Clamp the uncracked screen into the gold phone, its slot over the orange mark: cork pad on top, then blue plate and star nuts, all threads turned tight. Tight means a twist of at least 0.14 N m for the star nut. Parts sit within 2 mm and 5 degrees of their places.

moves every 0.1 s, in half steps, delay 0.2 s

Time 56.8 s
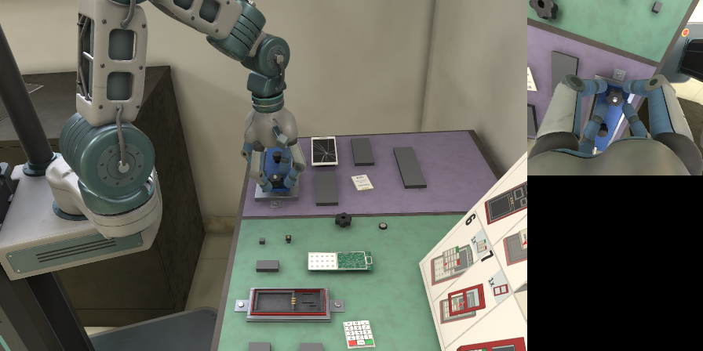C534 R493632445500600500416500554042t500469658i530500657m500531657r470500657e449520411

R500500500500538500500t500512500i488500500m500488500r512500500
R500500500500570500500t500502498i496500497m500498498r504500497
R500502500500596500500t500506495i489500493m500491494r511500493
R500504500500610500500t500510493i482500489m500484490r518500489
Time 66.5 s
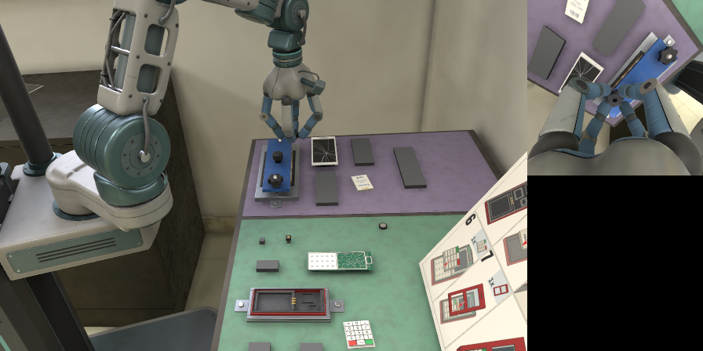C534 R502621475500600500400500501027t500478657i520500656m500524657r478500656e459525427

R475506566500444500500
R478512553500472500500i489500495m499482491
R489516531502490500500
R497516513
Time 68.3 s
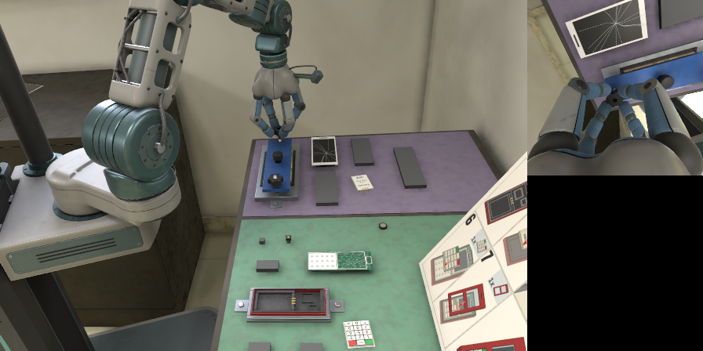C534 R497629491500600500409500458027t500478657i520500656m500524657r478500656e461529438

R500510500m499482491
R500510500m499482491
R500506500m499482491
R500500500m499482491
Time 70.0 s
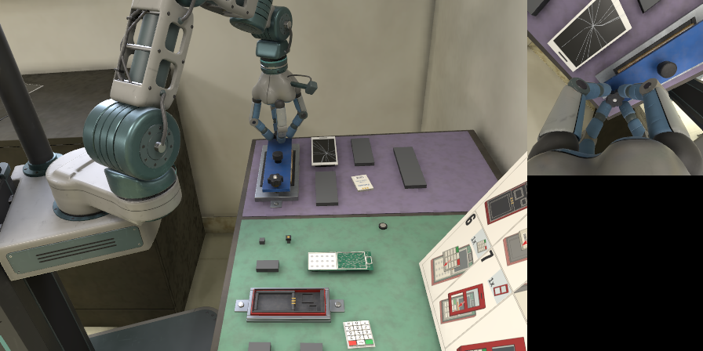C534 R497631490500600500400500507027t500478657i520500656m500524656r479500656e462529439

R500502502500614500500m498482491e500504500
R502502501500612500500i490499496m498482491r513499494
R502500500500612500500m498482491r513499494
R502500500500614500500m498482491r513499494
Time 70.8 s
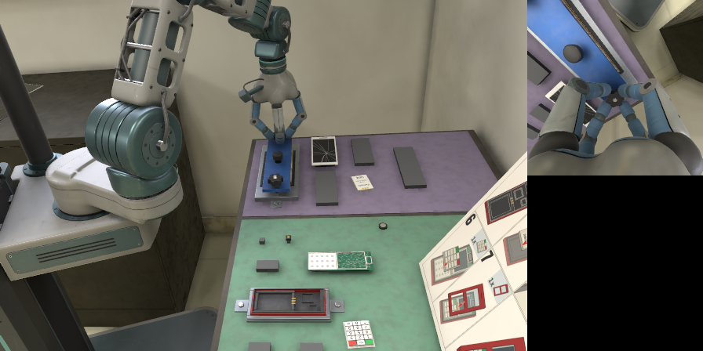C534 R496631490500600500516500599027t500477657i520500656m500524656r479500656e461529439

R504502499500614500500i489499495m498481491r513499494
R504502499502614500500i489499495m498481491r513499494
R503500497502614500500i489499495m498481491r513499494
R503500497500614500500i490499495m498482491r513499494
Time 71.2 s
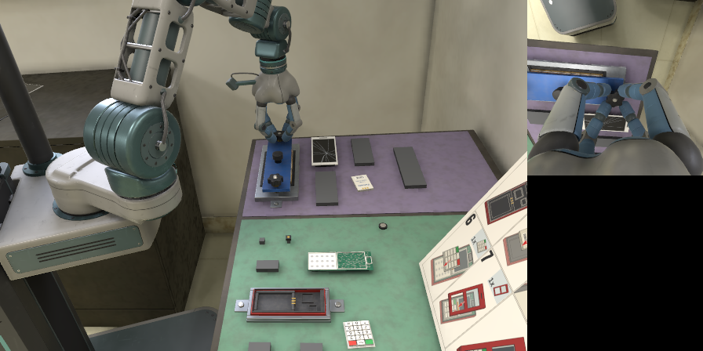C534 R496631491500600499584500554027t500477657i520500656m500524656r479500656e462529440

R501502498500614500500i489499495m498482491r513499494e499506496
R501502498500614500500i489499495m498482491r513499494
R501500498500612500500i490499496m498481491r513499494
R501502498500612500500i490499495m498481491r513499494
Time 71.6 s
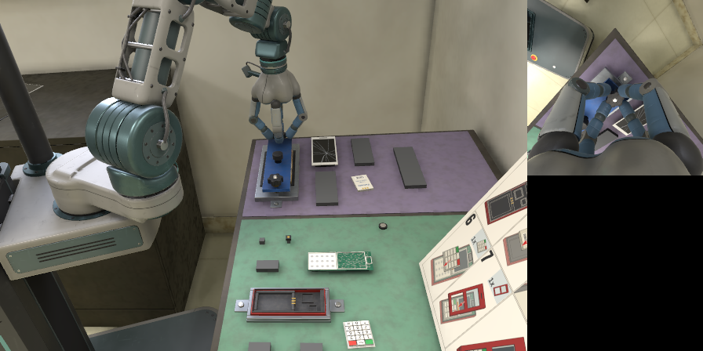C534 R497632491500600500597500474027t500477657i520500656m500524656r479500656e462530439

R501502498500614500500i490499496m498481491r513499494
R501500498500614500500i490499496m498482491r513499494
R501500498500612500500i490499496m498482491r513499494
R500502498500600500500i490499495m498482491r513499494
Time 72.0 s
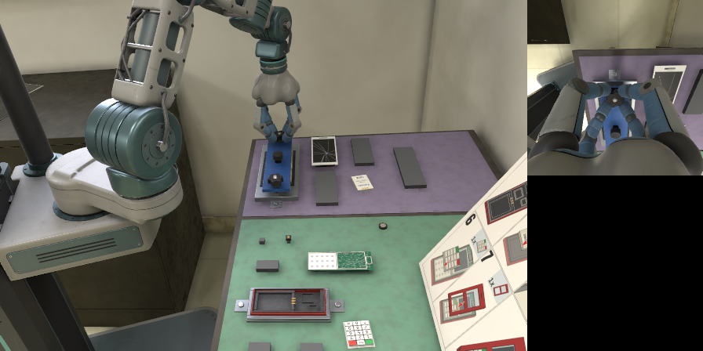C534 R497632491500600500546500411027t500477657i520500656m500523656r479500656e462529439

R500502498500580500500i490499495m498482491r513499494e500506498
R500502498500550500500i490499495m498481491r513499494
R500500498500522500500i490499496m498481491r513499494
Ri490499496m498482491r513499494
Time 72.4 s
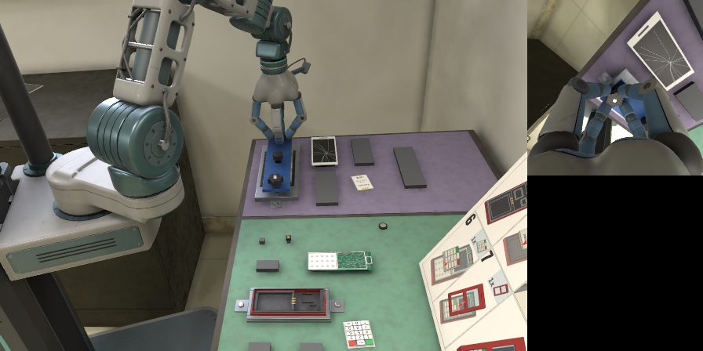C534 R497632491500600500482500402027t500477657i520500656m500523656r478500656e462530439

Ri490499496m498482491r513499494
Ri491499495m498482491r512499494
Rt500506498i495499498m499491497r506499498
R498502499t500499500i501500500m500501500r499500500
R498502499500488500500t500498500i502500500m500502500r498500500
R498502499500472500500t500496500i504500500m500504500r496500500
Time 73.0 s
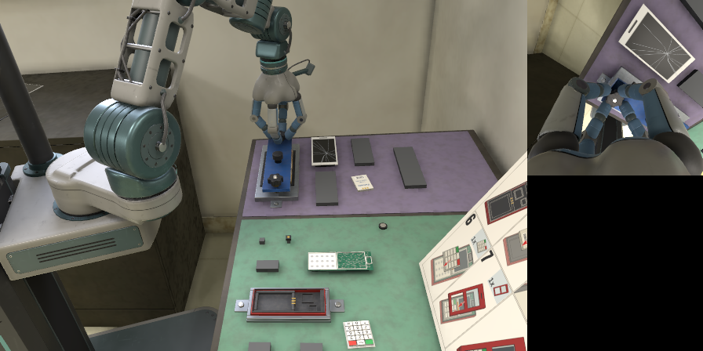C534 R497632491500600500477500403028t500477657i520500657m500524656r478500656e462529439

R500502500498442500500t500494500i509500500m500507500r493500500
R500500500500412500500t500494500i510500501m500505501r492500501
R500500502500394500500r495500501
R500498500500388500500i503500501
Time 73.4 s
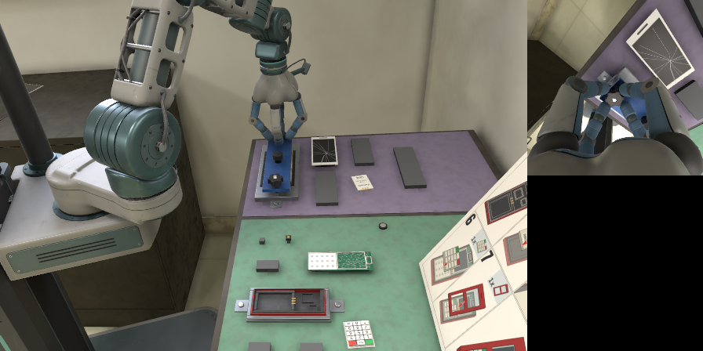C534 R497632490500600500507500400038t500472657i526500657m500529657r473500656e462529439

R500500500500386500500i501500500
R500500500500386500500t500501500
R500500500500388500500e499506496
R500500500500388500500
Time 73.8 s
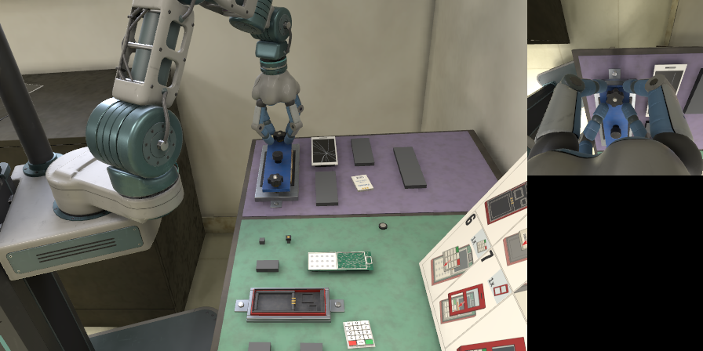C534 R497632490500600500578500438043t500468657i531500658m500531657r469500657e462529439

R500500500500388500500
R500500500500388500500
R500500500500386500500
R500498500500386500500
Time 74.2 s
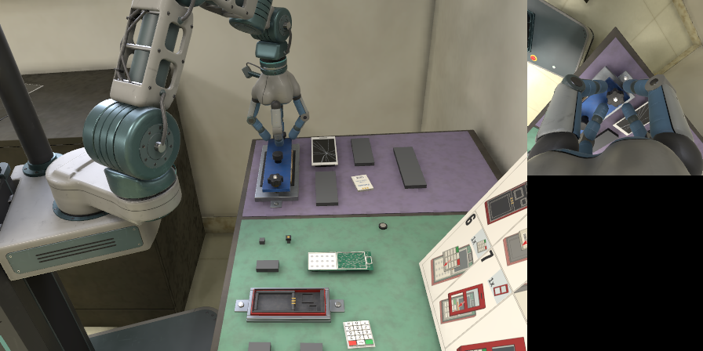C534 R497632491500600500599500515042t500469657i531500657m500531657r469500657e462529439

R500500502500388500500
R500500500500388498500
R500500500500388498500e498506499
R500500500498388500500
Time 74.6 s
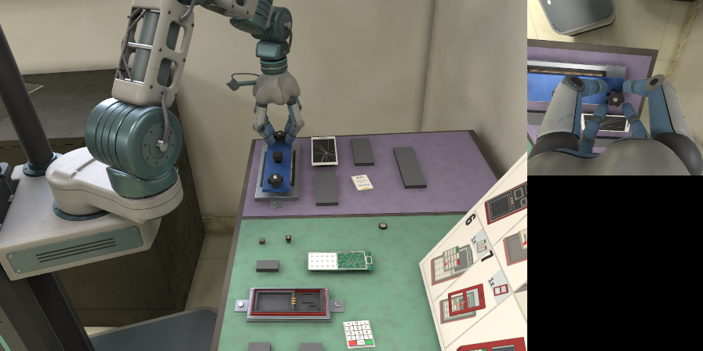C534 R497632491500600500555500583042t500469657i531500657m500531657r469500657e462529439

R500500500498388500500
R500500500500386500500
R500500500500386500500
R500500500500388500500
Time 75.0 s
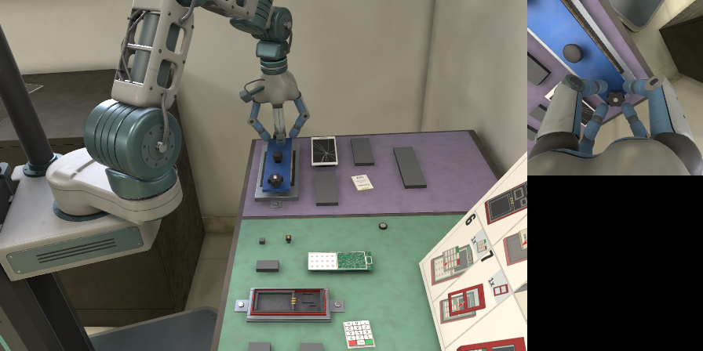C534 R497632491500600500476500597042t500469657i531500657m500531657r469500657e462530439

R500500500500390500500
R500500498500392500500
R500500500500420500500e497504495
R500500500500462500500
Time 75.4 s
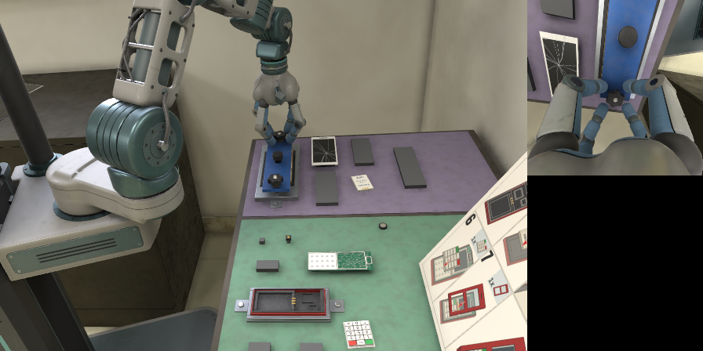C534 R497632490500600500412500548042t500469657i531500657m500531657r469500657e462529439

hold
hold
Ri499500500m500499500r501500500
Rt500511500i488500500m500488500r512500500
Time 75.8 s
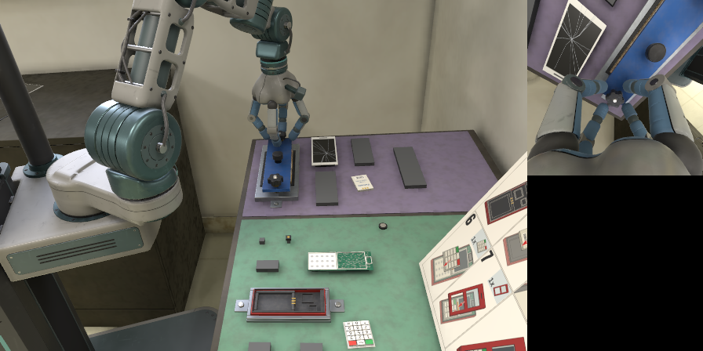C534 R497632490500600500403500523042t500469657i531500657m500531657r469500657e462530439

R500500500500504500500
R500500500500518500500t500512500i488500500m500488500r512500500
R500500500500538500500t500501500i499500499m500499499r502500499
R500502500500570500500t500502498i493500496m500494496r508500495
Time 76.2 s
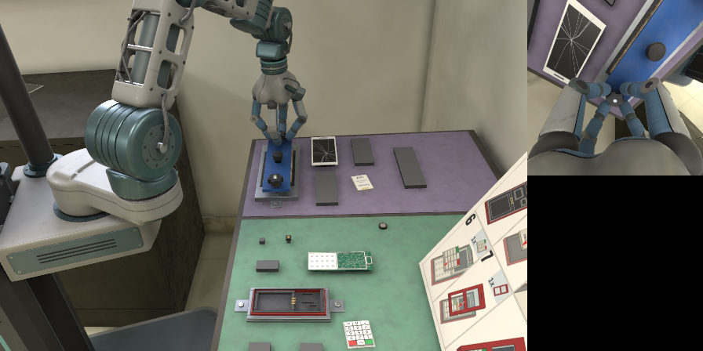C534 R497632490500600500404500528024t500479658i524500659m500522658r476500659e462530439

R500502500500598500500t500506495i486500491m500487492r515500491
R500500500500610500500t500510494i481500490m500483491r519500490
R500500500500612500500t500509495i482500491
R500498500500614500500t500508496e499504496
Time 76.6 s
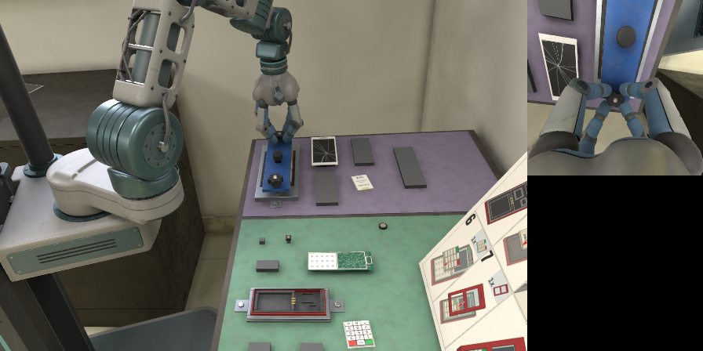C534 R497632490500600500440500580022t500480656i523500657m500521657r477500657e462529439

R500498500500614500500
R500498500500612500500
R500498500500612500500
R500498500500614500500
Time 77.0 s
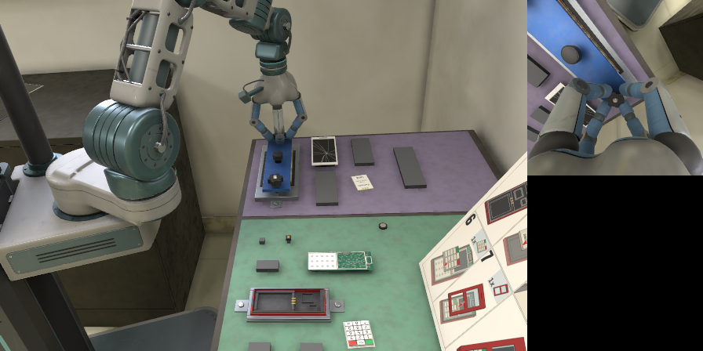C534 R497632491500600500519500598022t500480656i523500657m500521656r477500657e462530439

R500498500500614500500
R502498500500612500500
R502498500500612500500e499504494
R500498500500614500500
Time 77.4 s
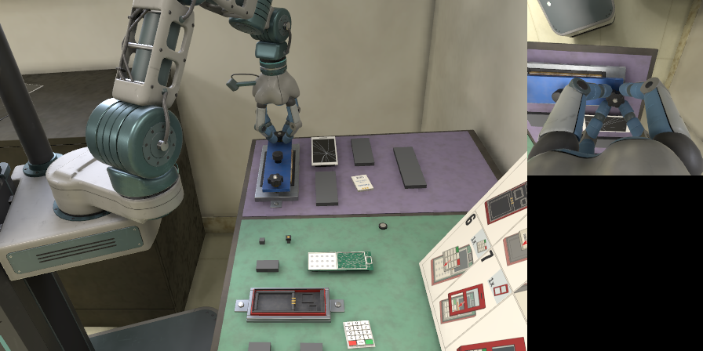C534 R497632491500600500585500552022t500480656i523500657m500521656r477500657e462529440

R500498498502614500500
R501498498500612500500
R500498498500612500500
R500498498500614500500
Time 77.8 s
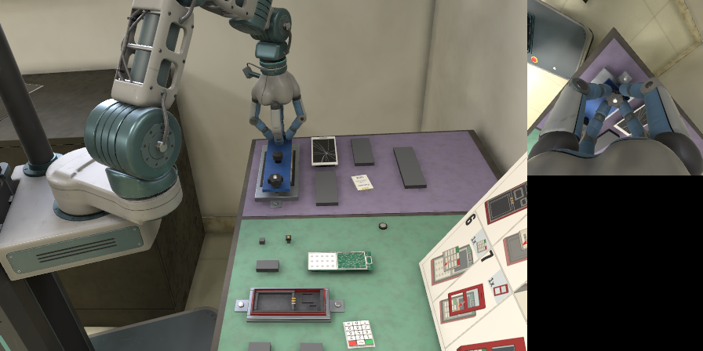C534 R497632491500600500596500472022t500480656i523500657m500521656r477500657e462530440

R500498498500614500500
R500498498500612500500
R500498498500612500500e499504496
R500498498500612500500
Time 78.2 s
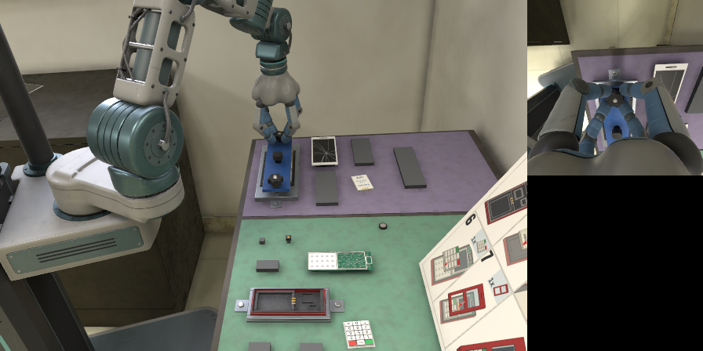C534 R497632491500600500544500410022t500480656i523500657m500521656r477500657e462529440

R500498498500604500500
R500498498500564500500
R500498498500524500500
hold
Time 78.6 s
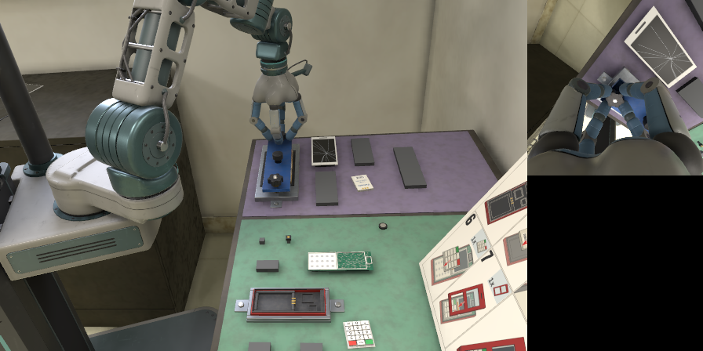C534 R497632491500600500478500403022t500479656i523500657m500520656r477500657e462529440

hold
R500496498t500506498i487500494m500489495r514500494
R500496498500496500500t500502499i495500498m500496498r505500498
R500496498500480500500t500499500i501500500m500501500r499500500
R500496500500460500500t500497500i503500500m500503500r497500500
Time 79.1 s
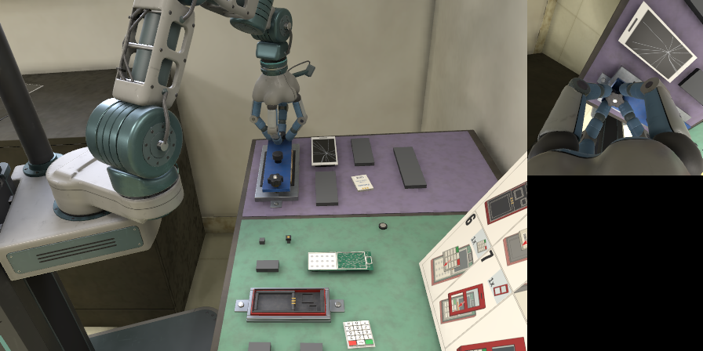C534 R497632491500600500476500403023t500479656i523500657m500521656r476500657e462529440

R500496500500430500500t500495500i505500500m500505500r495500500
R500498500500402500500t500492500i507500499m500509500r494500499
R500500500500390500500t500492501i505500500m500509500r495500500
R500502500500388500500t500495501m500506501r497500500e500506498
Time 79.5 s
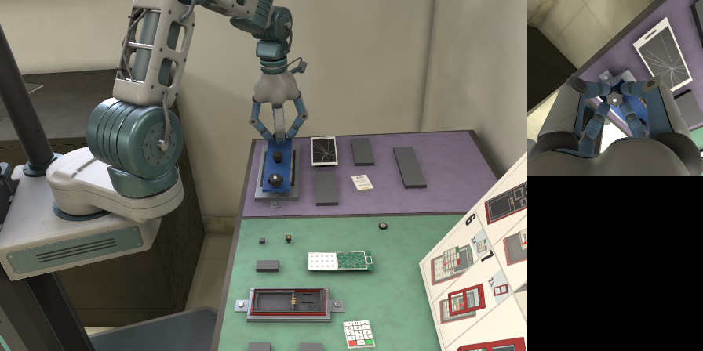C534 R497632490500600500524500403033t500473656i528500657m500526657r472500657e462529440

R500500500500388500500m500502501
R500500498500386500500
R500500500500386500500
R500500500500388500500t500501500
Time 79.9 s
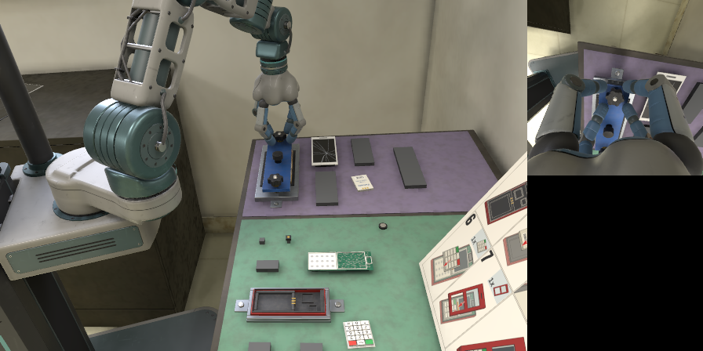C534 R497632490500600500588500452044t500468657i531500657m500531658r469500657e462529439

R500500500500388500500
R500500500500388500500
R500500500500388500500e500506498
R500500500500386500500
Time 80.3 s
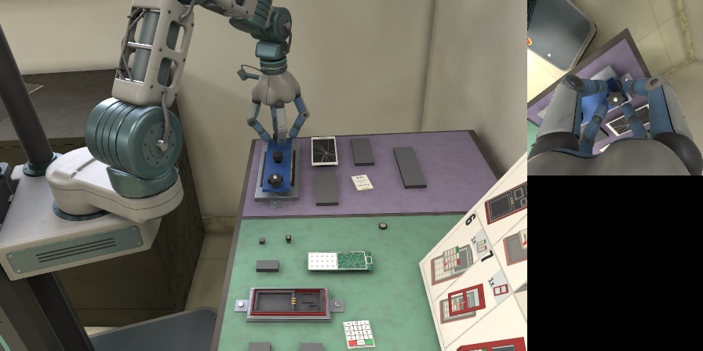C534 R497632490500600500595500533043t500469657i531500657m500531658r469500657e462529439

R500500500500386500500
R500498502500388500500
R500500500500388500500
R500500500500388500500
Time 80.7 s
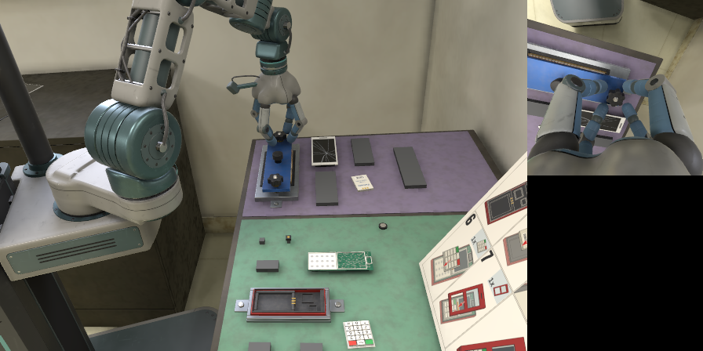C534 R497632491500600500539500592043t500469657i531500657m500531658r469500657e462529439

R500500500500388500500
R500500500500388498500e497504497
R500500498500386498500
R498500499500388500500
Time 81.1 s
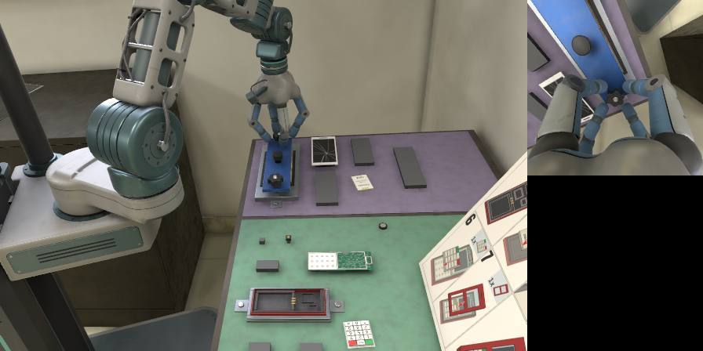C534 R497632491500600500459500591043t500469657i531500657m500531658r469500657e462530439

R500500502500390500500
R500500502500398500500
R500498500500436498500
hold
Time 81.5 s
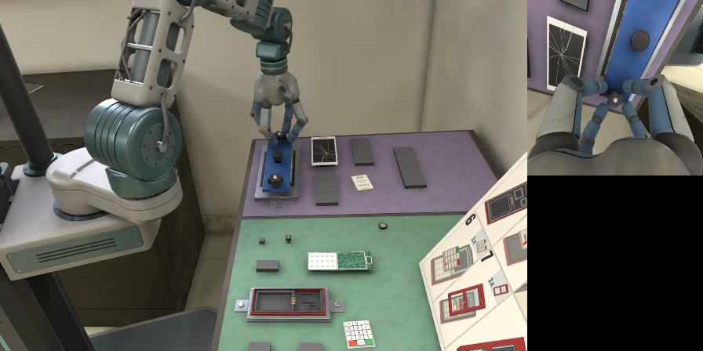C534 R497632491500600500406500534043t500469657i531500657m500531658r469500657e462529439

hold
R500500500500500500500
hold
hold
R500500500500502500500t500506500i495500500m500493500r506500500
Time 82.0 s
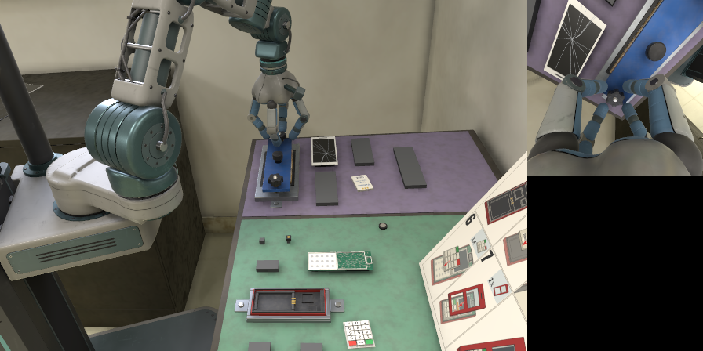C534 R497632491500600500403500524043t500469657i531500657m500531658r469500657e462529439

R500500500500504500500t500512500i489500500m500487500r512500500
R500500500500518500500t500512500i489500500m500487500
R500500498500538500500t500511500i489500500m500488500r512500500
R500500498500570500500t500503498i499500499m500494497r502500498
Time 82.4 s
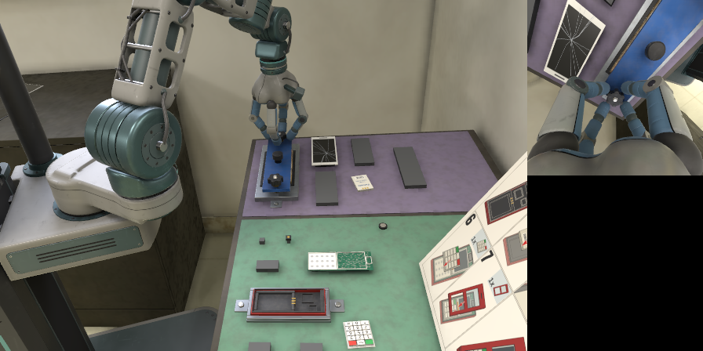C534 R497632491500600500404500529029t500477658i523500657m500524659r477500658e462529439

R500502500500598500500t500507495i493500495m500487492r509500494e500506498
R500504500500610502500t500512492i486500491m500480488r516500490
R500502498500612502500t500513493i484500492m500479489r517500491
R500500500500612500500i486500493m500480490r516500492
